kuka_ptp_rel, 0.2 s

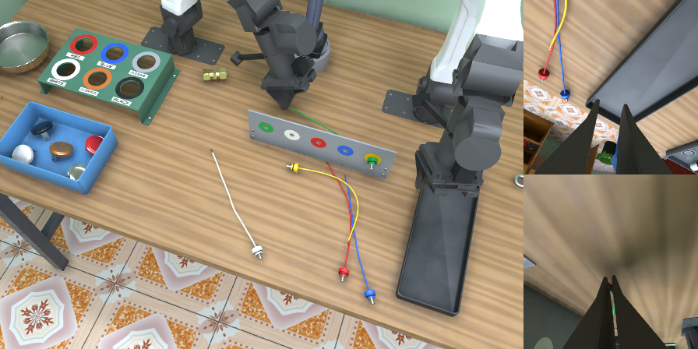R joints 72 -2 133 21 90 -11, 164 -5 20, 14 45 -88, -99 15 -8, 4. L joints -6 -10 110 60 88 18, 332 308 138, 35 0 -94, -36 92 -14, 22. Camera 831 192 911, -47 -18 -87, -34 94 -1

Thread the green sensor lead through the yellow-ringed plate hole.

R: GRIP(2.0)
L: GRIP(21.1)
